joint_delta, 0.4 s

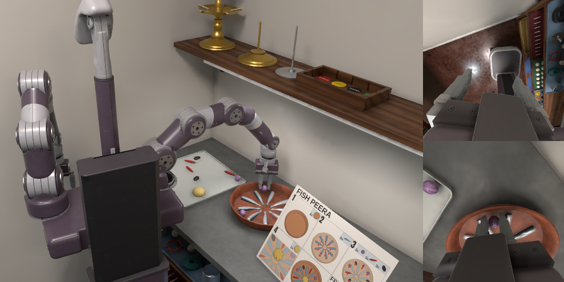R joints 85 53 22 63 1 43 -56, 103 -685 44, 1 0 -100, -49 -87 -1, 26. L joints -14 2 34 127 1 18 -2, 293 128 137, -1 0 -100, -26 -97 0, 94. Torso joints 737. Base. Camera -1173 246 1118, 78 -40 -48, -45 -89 3

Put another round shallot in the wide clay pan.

R500522503488500488500515 B500500500
